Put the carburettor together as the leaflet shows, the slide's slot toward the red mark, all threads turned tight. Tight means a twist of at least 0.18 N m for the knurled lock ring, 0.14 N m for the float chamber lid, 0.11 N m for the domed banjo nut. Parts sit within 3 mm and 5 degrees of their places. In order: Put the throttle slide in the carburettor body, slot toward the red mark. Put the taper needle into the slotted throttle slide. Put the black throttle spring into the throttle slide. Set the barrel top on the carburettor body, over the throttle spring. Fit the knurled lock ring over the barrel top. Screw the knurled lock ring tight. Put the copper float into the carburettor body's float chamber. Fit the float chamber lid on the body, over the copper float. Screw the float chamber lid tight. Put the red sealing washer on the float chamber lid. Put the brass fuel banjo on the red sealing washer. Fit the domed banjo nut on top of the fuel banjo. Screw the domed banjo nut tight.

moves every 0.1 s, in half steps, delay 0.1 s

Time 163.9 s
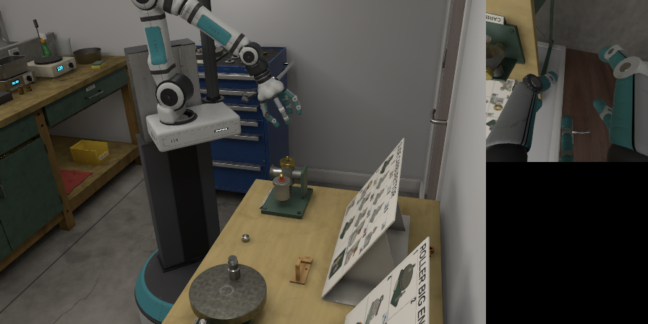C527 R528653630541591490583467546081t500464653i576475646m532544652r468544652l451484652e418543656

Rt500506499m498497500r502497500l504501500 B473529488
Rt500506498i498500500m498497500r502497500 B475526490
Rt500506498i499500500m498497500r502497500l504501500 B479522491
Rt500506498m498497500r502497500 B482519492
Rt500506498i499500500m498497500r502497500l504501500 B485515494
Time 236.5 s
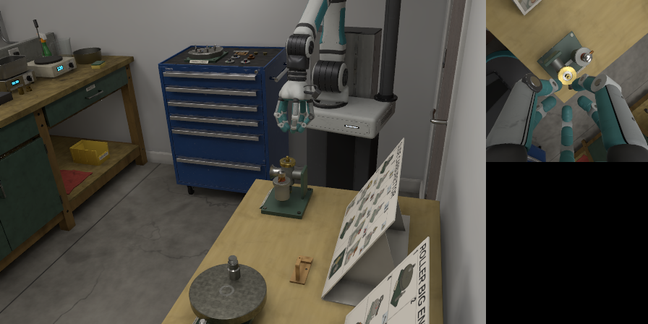C527 R531644581488596475407497537036t500474647i525492646m515521647r485521646l475492647e581543679

R497500501500502500500
hold
hold
R499498502
hold
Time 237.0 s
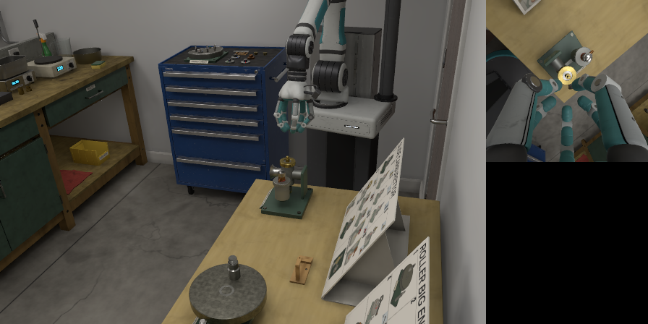C527 R531644581487596476407497537036t500474647i525492646m515521647r485521646l475492647e581543679

hold
hold
hold
hold
hold
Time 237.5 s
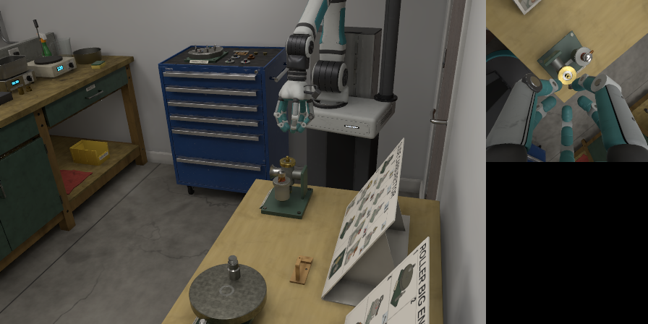C527 R531644581487596476407497537036t500474647i525492646m515521647r485521646l475492647e581543679

done
